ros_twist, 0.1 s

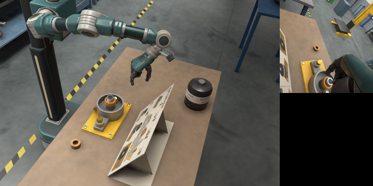R 627 -251 281, -1 0 -100, -72 -69 1, 39, tips 15 10 124, 15 83 126, 6 44 74, -10 40 66, -21 39 60. Base. Camera 875 -1130 1053, -20 71 -68, 95 32 6

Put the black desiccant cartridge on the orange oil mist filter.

twist: {linear: {x: 0.124, y: 0.004, z: 0.072}, angular: {x: 0.05, y: -0.03, z: 1.74}}
gripper: {position: 0.039}
thumb: {thumb_x: 0.000, thumb_y: 0.000, thumb_z: 0.000}
index: {index_x: 0.000, index_y: 0.000, index_z: 0.000}
middle: {middle_x: 0.000, middle_y: 0.000, middle_z: 0.000}
ring: {ring_x: 0.000, ring_y: 0.000, ring_z: 0.000}
little: {little_x: 0.000, little_y: 0.000, little_z: 0.000}
cmd_vel: {linear: {x: 0.000, y: 0.000}, angular: {z: 0.00}}
